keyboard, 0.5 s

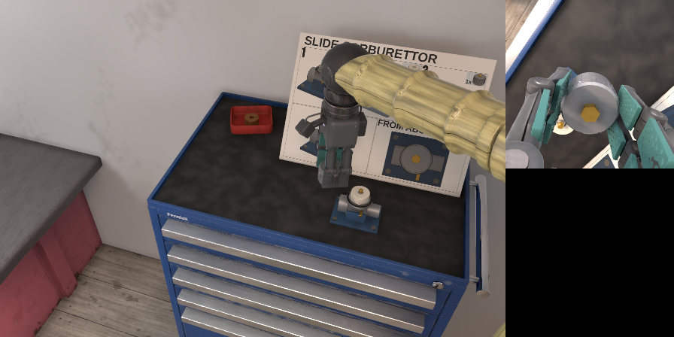R 153 643 694, 0 100 -1, -8 0 100, 50. Base. Camera 762, -1 68 74, 100 1 0

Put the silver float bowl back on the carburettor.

> d53 f5 s14 q55 x10
